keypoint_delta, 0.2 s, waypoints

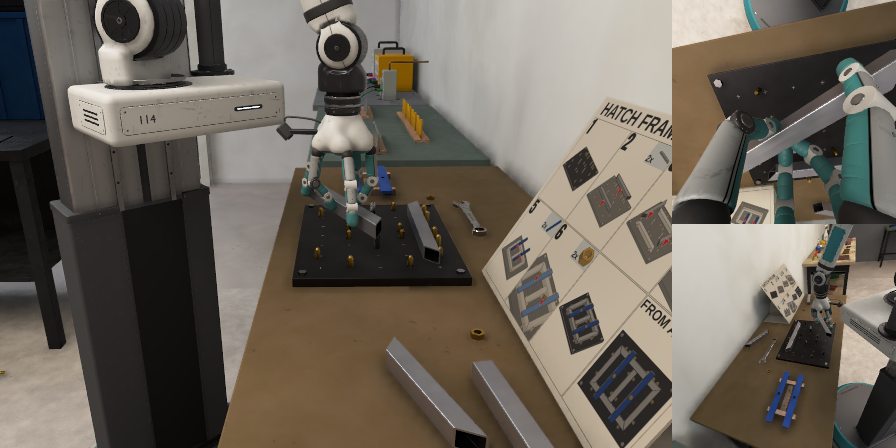R 9 290 905, 0 100 -1, 90 0 44, 19, tips 0 -19 145, 90 -29 145, 8 14 145, -8 14 144, -90 -29 145. Base. Camera 1255, 0 34 94, 100 1 0

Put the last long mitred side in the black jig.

R492502524512500510488500490t500530478i500500500m498475486r500476487l500500500
